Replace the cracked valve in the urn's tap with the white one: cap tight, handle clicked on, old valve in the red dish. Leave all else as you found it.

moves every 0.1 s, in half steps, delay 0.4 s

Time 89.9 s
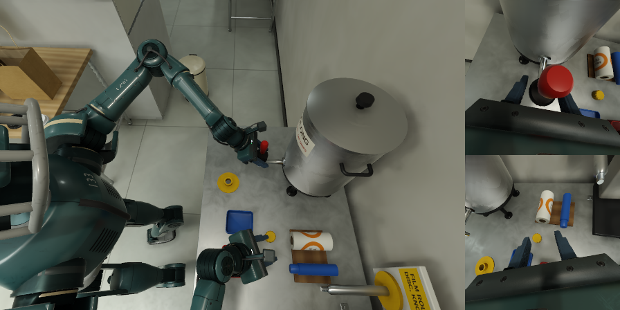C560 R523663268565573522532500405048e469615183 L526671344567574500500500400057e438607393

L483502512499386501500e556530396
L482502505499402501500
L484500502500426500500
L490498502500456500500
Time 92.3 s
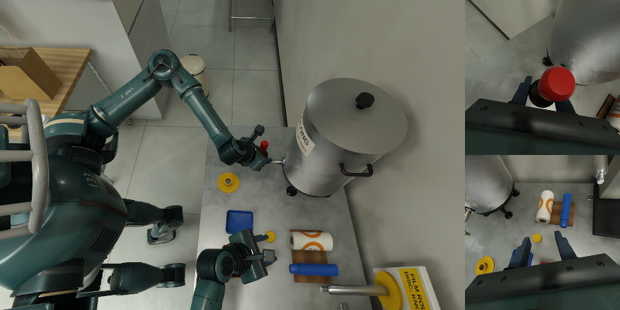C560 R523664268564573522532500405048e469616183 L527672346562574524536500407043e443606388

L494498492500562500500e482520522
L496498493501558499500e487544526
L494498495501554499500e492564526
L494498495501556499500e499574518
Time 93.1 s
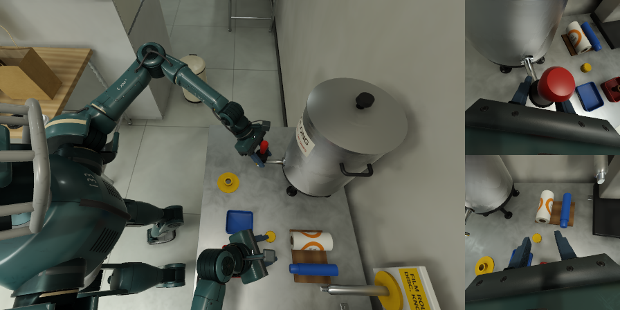C560 R523664268564573522532500405048e469615183 L526672341555575462443500418043e433615400

L486500500500594497500e571518427
L486500503499582499500e568500422
L490500505500560497500e557496430
L495500506501534499500e531498455
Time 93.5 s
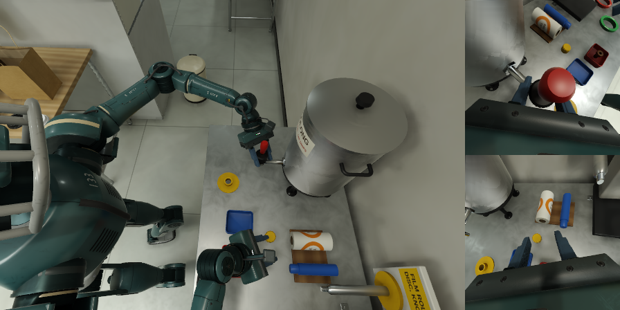C560 R523664267564573522532500405048e469615183 L523672339523574437406499465043e441633395

hold
hold
hold
L500500500500500500500
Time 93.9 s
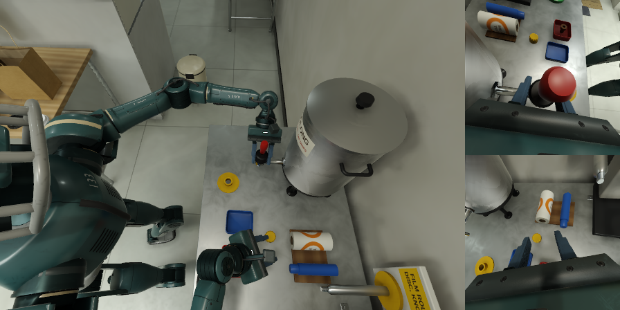C560 R523664267564573522532500405048e469615183 L521672339490574433401499514043e451633383

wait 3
L500500503500498500514
L502500504501496499500
L502500504501494499500
L503500500500490500500
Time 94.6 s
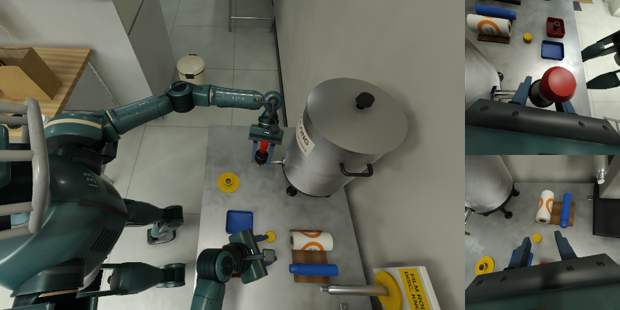C560 R523664268564573522532500405048e469615183 L520672339486574434402499520043e453633381

L506500500500474500500
L508500500500454500500
L513498504500428500500
L516498504499406499500
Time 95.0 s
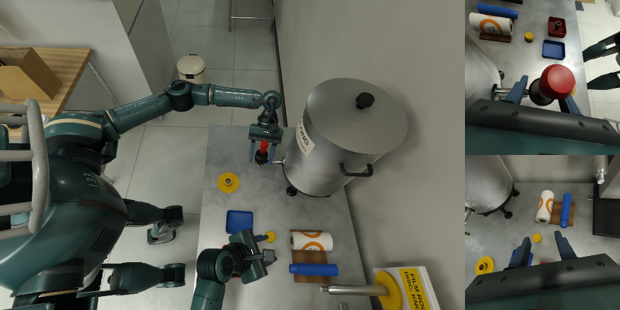C560 R523664268564573522532500405048e469615183 L521672339488574434401500517057e452633382

Re500500500 L514498505499408499500e434464561
L511498502497420500500e456436535
L511498505497428500500e471424516
L509498508497432500500
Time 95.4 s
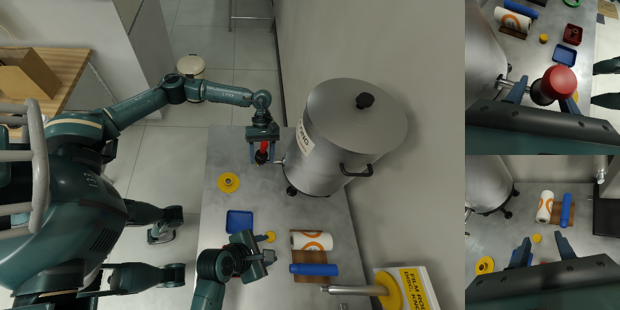C560 R523664268564573522532500405048e469615183 L523672339510575434401500485057e444634392

L506498508499436501500
L504500507499440501500
L504500507500440500500e512454478
L505502510499434501500e520462473
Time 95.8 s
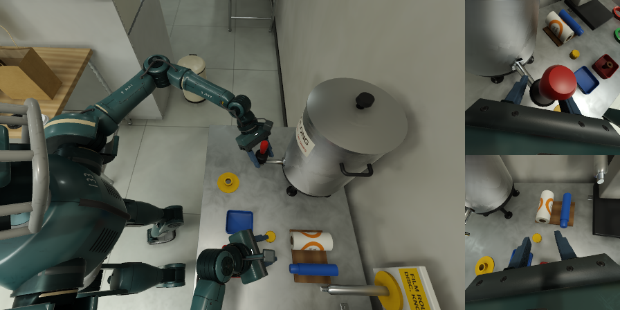C560 R523664268564573522532500405048e469615183 L525672341550574455432500426057e432620401

L503500511499428501500
L503500514500424500500
L502498516500412500500
L498500517499396499500e567486420
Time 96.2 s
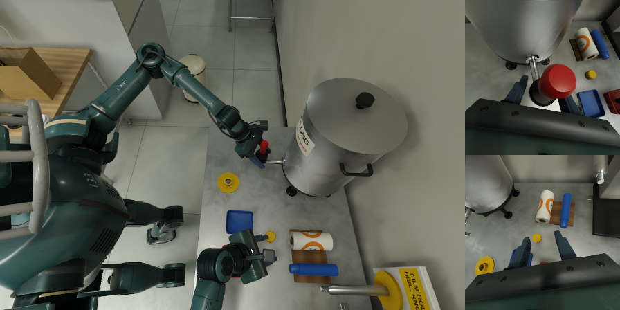C560 R523663268565573522532500405048e469615183 L526672343563574477465500406057e433612399

L492500517499388499500e572490403
L488502516500384500500e569502395
L485502513499384501500e563518392
L482502510499386501500
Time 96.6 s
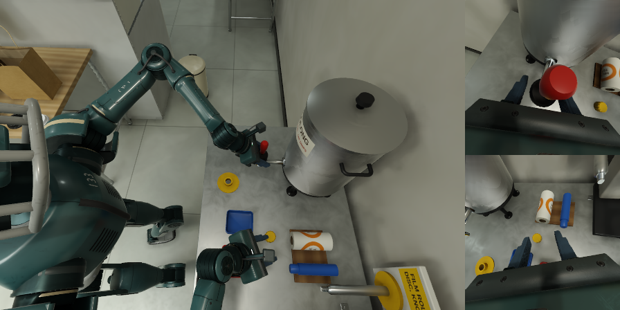C560 R523663268565573522532500405048e469615183 L527672346566574514520500402057e441609390

L482500505499408501500
L484500502500430500500
L493500502500462500500
L499502501501486501500
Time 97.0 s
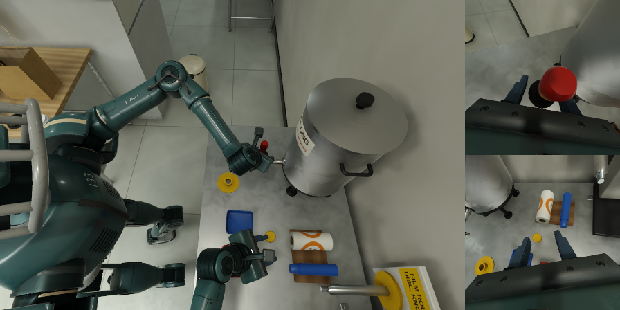C560 R523664268564573522532500405048e469615183 L525672349535574557585500448057e456609370

L499500501
L499500501500500500500
L501500501500500500460
L503500500500502500460
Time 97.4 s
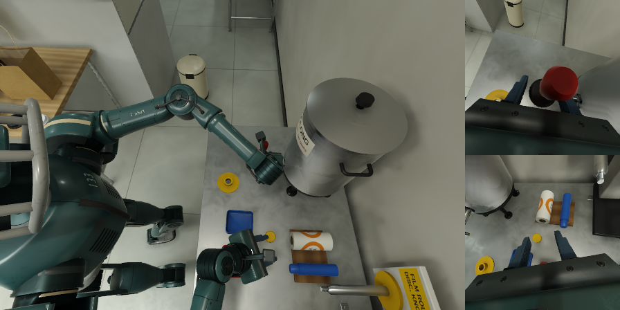C560 R523664268564573522532500405048e469615183 L522672349502574567600500497057e462615357

L500500500500502500460
L500500500500504500460
L501500501500508500490
L506500500499522499490
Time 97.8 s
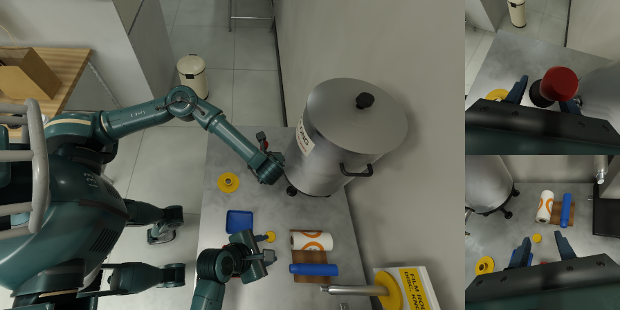C560 R523663268564573522532500405048e469615183 L522672349501574567600500499049e462615356

L507500498500542500490
L513498498500570500500
L517498494499594499500
L517498491499610499500e445468599
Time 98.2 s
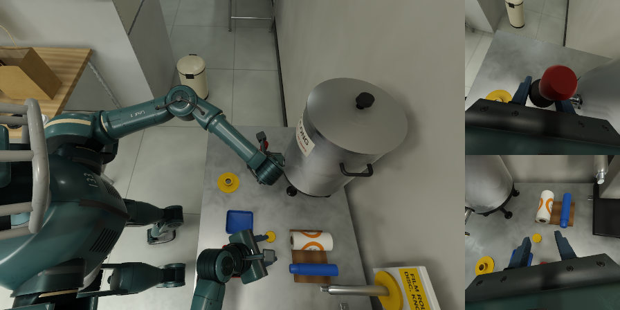C560 R523664268564573522532500405048e469615183 L522672349503574567600500495043e462615357

L515498487499614499500
L511498483499612499500
L507498481499614499500
L502498483499600499500e433510577
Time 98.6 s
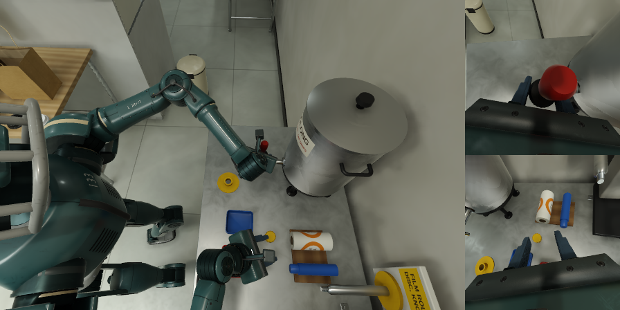C560 R523664268564573522532500405048e469615183 L524672349533574559587500450043e456610369

L500498486499582499500e450498547
L497498489500572500500e466500531
L495498490500566500500e474506525
L495498490499562499500e481522523
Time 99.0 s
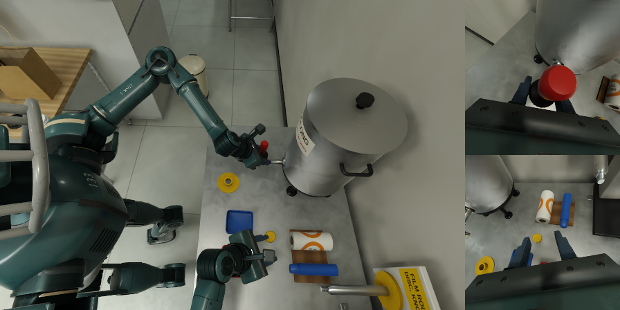C560 R523664268564573522532500405048e469615183 L527672345565574515522500403043e442609390

L496496493499556499500e489548523
L494496495500556500500e494566521
L494496495501560499500e500578514
L493496496501570499500e513586501
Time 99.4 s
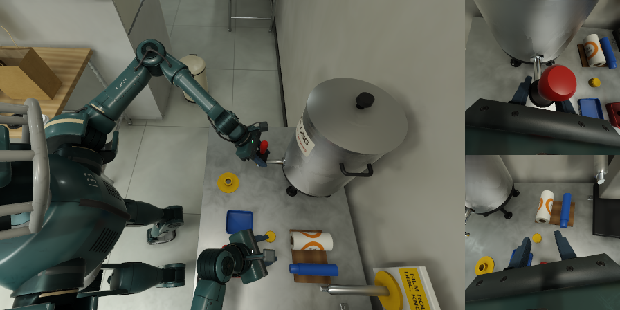C560 R523664268564573522532500405048e469615183 L526672342563575478467500405043e434609397

Re500498500 L490496496501576499500e531578482
L489498498499586499500e550560459
L486498500499594499500
L486498500499590499500
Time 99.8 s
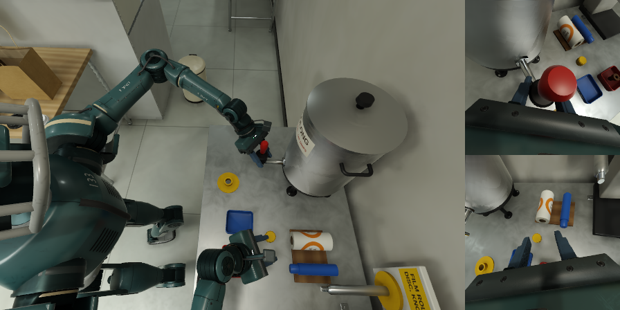C560 R523664268564573522532500405048e469615183 L525673340548575454431500427043e433622401

L489498503501574499500
L493498504501550499500
L497498506500524500500
hold
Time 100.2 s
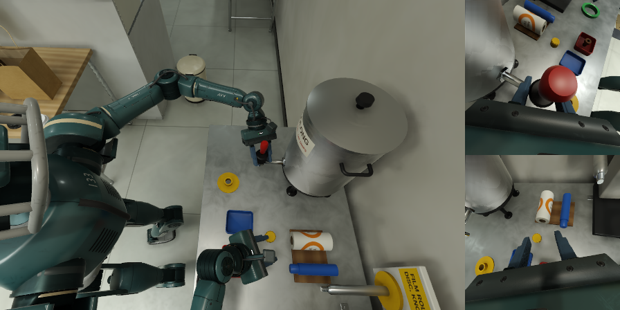C560 R523663267564573522532500405048e469615183 L522672339507574433401499489043e446635389

hold
L500500500500500500500
hold
hold
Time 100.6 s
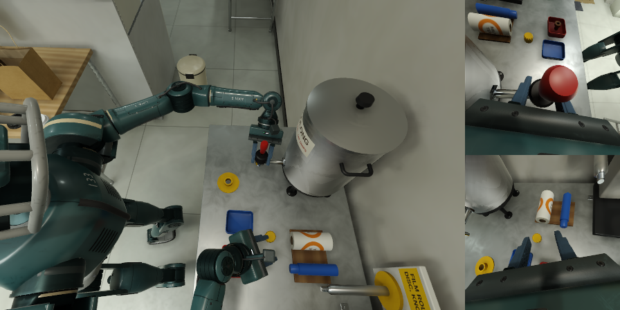C560 R523664268564573522532500405048e469615183 L521672339487574434402499519043e453634381

hold
L500500503500498500514
L502498504501496499500
L503498503500494497500
L503500500499492499500
L506502500500474500500
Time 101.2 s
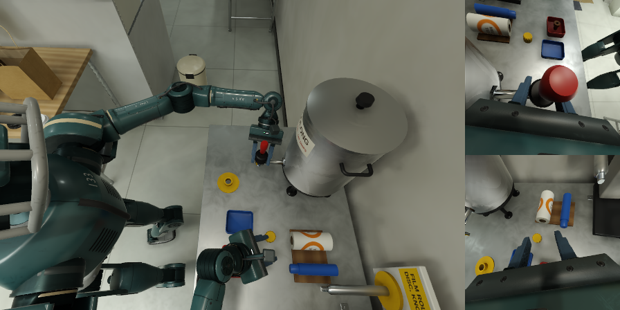C560 R523664268564573522532500405048e469615183 L521672339487574434402499519048e453634381

L507500501500454500500
L511498502500426500500
L516498504499408501500
L514498505499408501500e434474561
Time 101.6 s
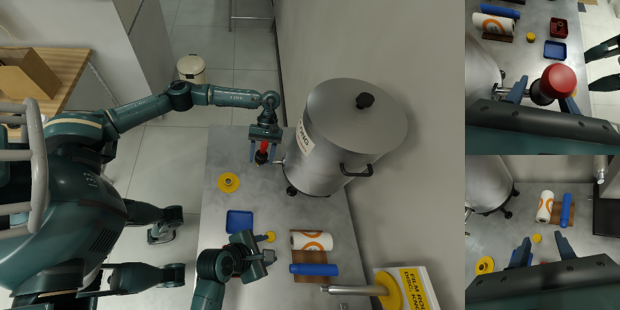C560 R523664268564573522532500405048e469615183 L521672339491574433401500514057e452634383

L511498505499416499500e455464542
L510498507499424499500e470460524
L509500505497430500500
L507498507499432501500
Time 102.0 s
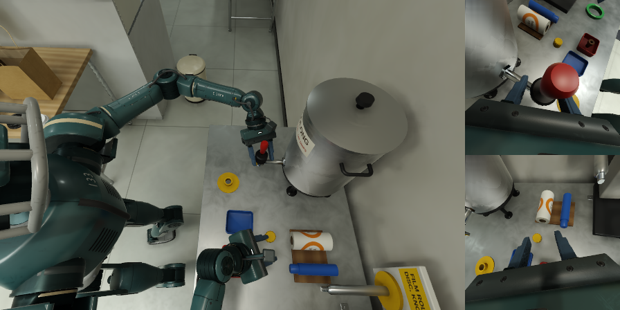C560 R523664268564573522532500405048e469615183 L524672340527575439409500459057e440634396

L506500508499432501500e508466491
L505500510499430501500e518472484
L505500513499424501500e529482475
L503500514499420499500e539486465
